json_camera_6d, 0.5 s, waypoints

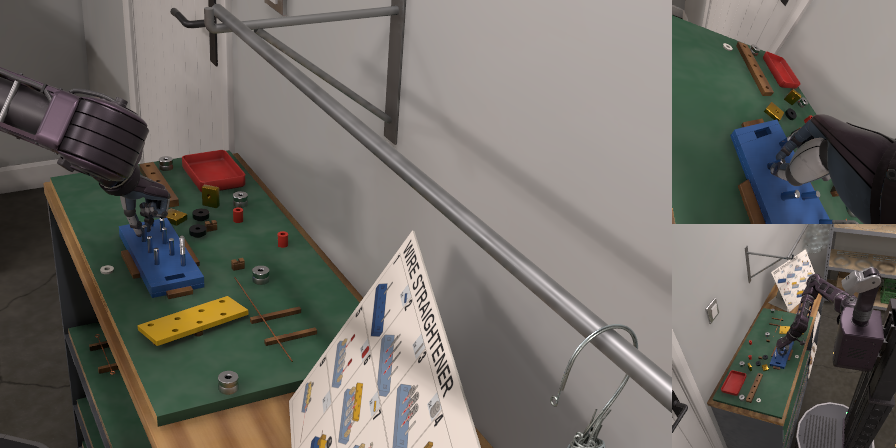R -316 6 1607, -3 88 47, 58 -37 72, 0, tips 13 31 104, 14 48 105, 6 37 56, -9 35 49, -18 34 45. Base. Camera 841, 3 -88 -47
{"arm": {"position": [-0.316, 0.006, 1.607], "rotation": [-0.811, -0.302, 0.501, 0.584, -0.367, 0.724], "gripper": 0.000, "thumb": [0.013, 0.031, 0.104], "index": [0.014, 0.048, 0.105], "middle": [0.006, 0.037, 0.056], "ring": [-0.009, 0.035, 0.049], "little": [-0.018, 0.034, 0.045]}, "base": [0.000, 0.000, 0.000]}

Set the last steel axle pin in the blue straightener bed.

{"arm": {"position": [-0.316, -0.002, 1.602], "rotation": [-0.811, -0.302, 0.501, 0.584, -0.367, 0.724], "gripper": 0.007, "thumb": [0.013, 0.026, 0.105], "index": [0.013, 0.052, 0.105], "middle": [0.006, 0.037, 0.056], "ring": [-0.009, 0.035, 0.050], "little": [-0.018, 0.034, 0.045]}, "base": [0.000, 0.000, 0.000]}
